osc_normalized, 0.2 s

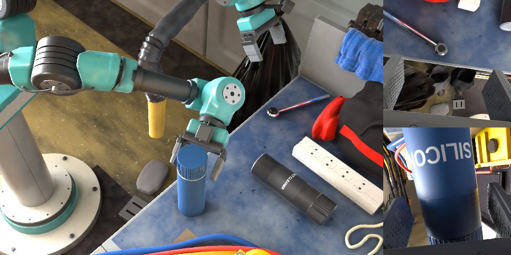R 801 -64 953, 4 -91 -41, 100 4 0, 89. L 827 325 1028, 56 -18 -81, -30 -95 0, 94. Camera 1028 -555 1762, -27 57 -78, 89 45 1

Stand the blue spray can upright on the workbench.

[-0.060, 0.208, 0.122, 0.000, 0.000, 0.000, -0.89, 0.000, -0.001, 0.000, 0.000, 0.000, 0.000, -1.00]
